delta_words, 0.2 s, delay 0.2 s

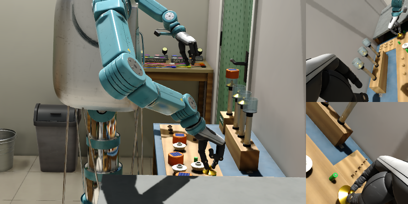R 198 565 1369, 0 100 0, 98 0 19, 0, tips 15 36 124, 17 57 126, 6 44 67. L 167 340 1949, 17 97 -20, -62 26 74, 6, tips 15 -32 124, 16 -62 126, 6 -43 74. Base. Camera 1404, 1 26 97, 100 -3 0

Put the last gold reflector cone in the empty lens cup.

R right 43 up 79 away 46 ccw 4t502511496i501489496m500500497 L right 0 open 1t500500500i500500500m500500500
